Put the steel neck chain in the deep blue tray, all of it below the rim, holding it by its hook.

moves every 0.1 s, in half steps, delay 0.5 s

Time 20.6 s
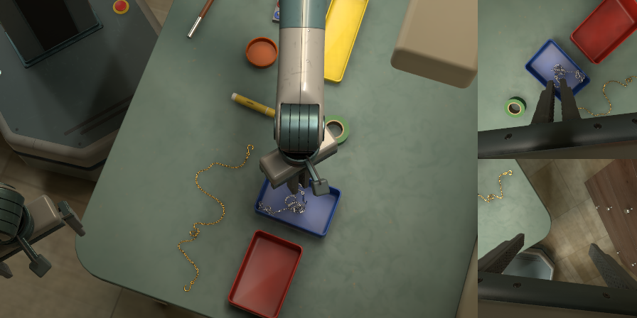C572 R405835315500600500414500448128e324779339 L515865350503600495415500448011e507793438

hold
hold
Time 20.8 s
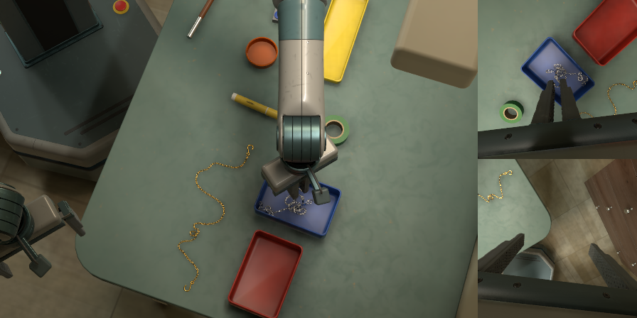C572 R405835315500600500414500448128e324779339 L515870350502600497415500448011e506795438

hold
hold
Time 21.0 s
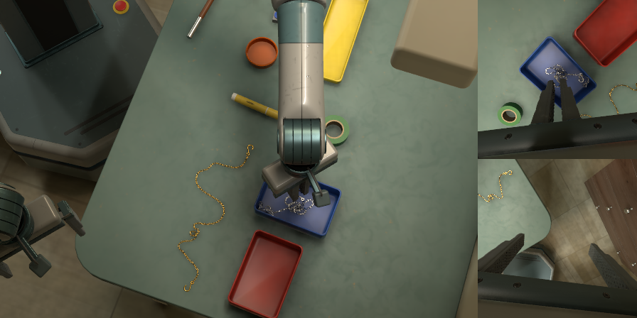C572 R405835315500600500414500448128e324779339 L515871350502600497415500448011e506796438

L498496501
hold
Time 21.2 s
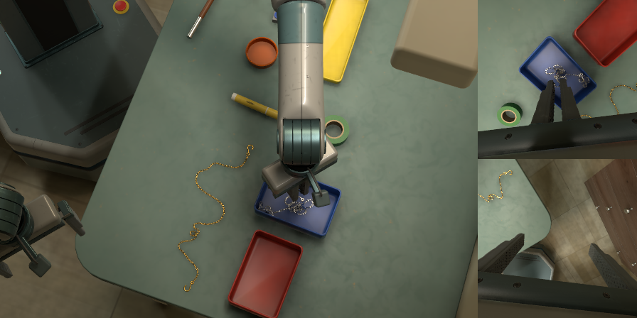C572 R405835315500600500414500448128e324779339 L515871350502600497415500448011e506796438

hold
L502506499
L509518498
L514538495
L518550492
L516554492
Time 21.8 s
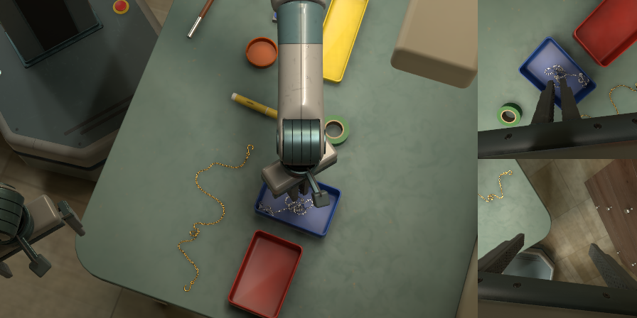C572 R405835315500600500414500448128e324779339 L515871350502600497415500448011e506796437

L514550493
L509538496
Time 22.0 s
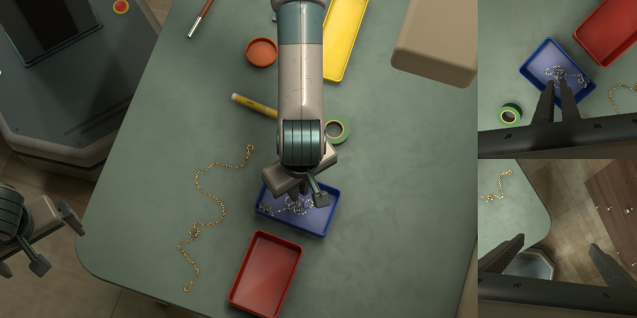C572 R405835315500600500414500448128e324779339 L516872349502600497415500448011e505797437

L504524499
hold
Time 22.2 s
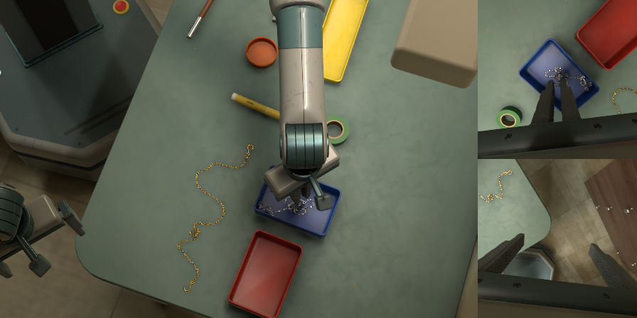C572 R405835315500600500414500448128e324779339 L517876349502600497415500448011e504799436

hold
hold
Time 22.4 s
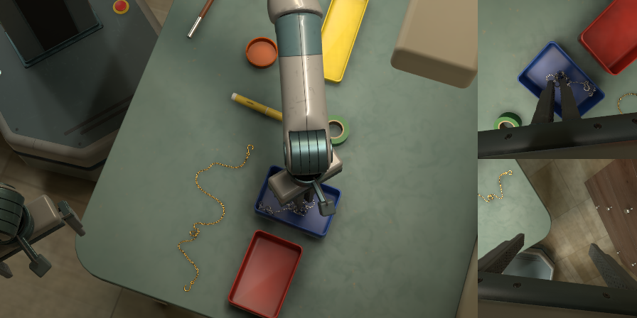C572 R405835315500600500414500448128e324779339 L519881348502600497415500448011e503802434

hold
L499502504500502500514
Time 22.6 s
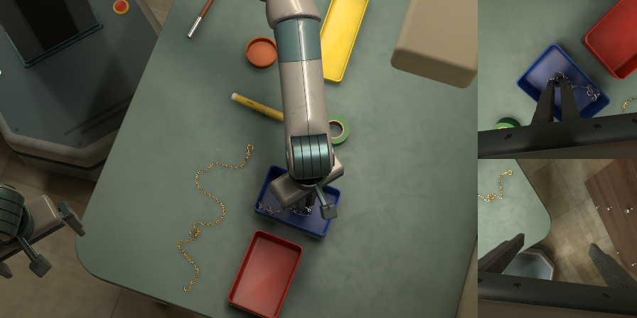C572 R405835315500600500414500448128e324779339 L519883347502600497415500448011e502803433

hold
hold
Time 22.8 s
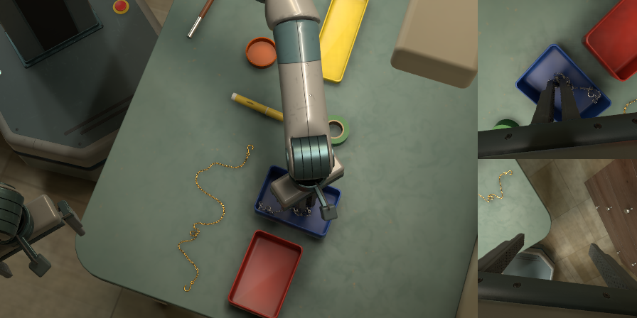C572 R405835315500600500414500448128e324779339 L519884347502600496415500448011e502804433

L497500503500500500500
L497494503
L497482503
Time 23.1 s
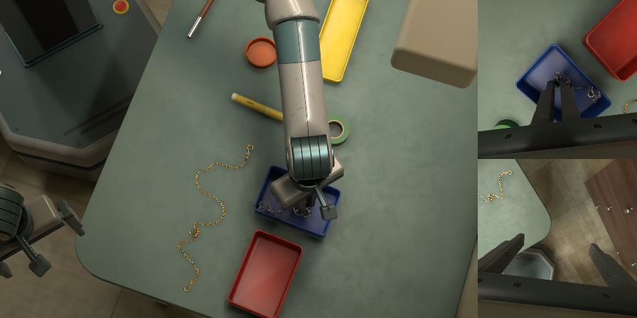C572 R405835315500600500414500448128e324779339 L519884347502600496414500448020e502804433

L497460503
L497432503
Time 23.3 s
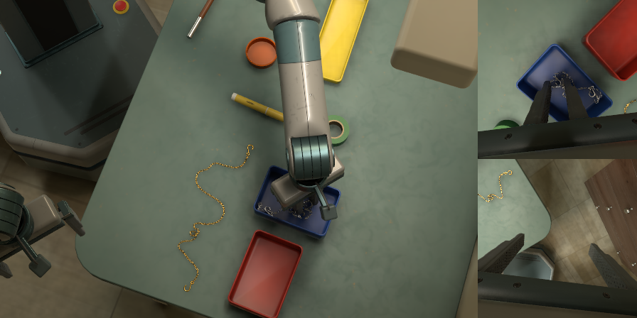C572 R405835315500600500414500448128e324779339 L519884347502600496414500449025e502804433

L499402504
L499376504
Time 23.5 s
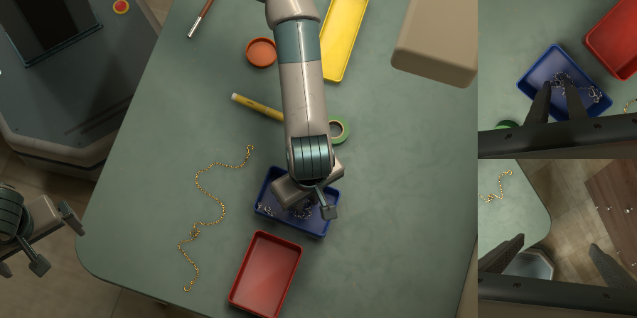C572 R405835315500600500414500448128e324779339 L519884347502600496414500449025e502804433

L499368504
L500374502
